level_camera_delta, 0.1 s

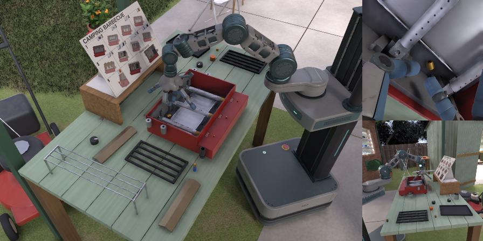R -58 1060 1154, -1 100 -5, -50 -5 -87, 16, tips 0 -19 156, 123 0 139, 0 17 155, -123 0 139. Base. Camera 1167, -1 72 69, 100 1 0

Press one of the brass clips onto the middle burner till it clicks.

R488499481498499502498t500502499i499500501m500495498r503500502 B500500500
